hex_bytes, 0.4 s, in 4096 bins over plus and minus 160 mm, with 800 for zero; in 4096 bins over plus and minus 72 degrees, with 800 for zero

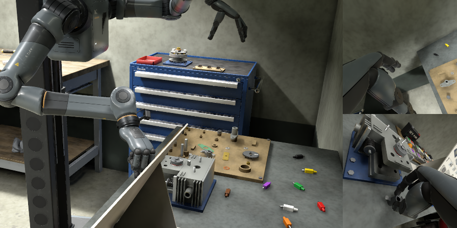R -65 499 936, -7 98 -17, 59 -10 -80, 4, tips 17 32 123, 25 61 124, 6 45 64, -14 43 57. L 211 159 1391, 0 100 0, -100 0 9, 96, tips 17 13 122, 29 -106 123, 6 -107 125, -18 -107 121. Base. Camera 522, 1 32 95, 100 -4 0

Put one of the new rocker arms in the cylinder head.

800800800800800800E497E676E81B80989A823800800800800800800800800800800800800000800800800800800800800800800800800800800800800
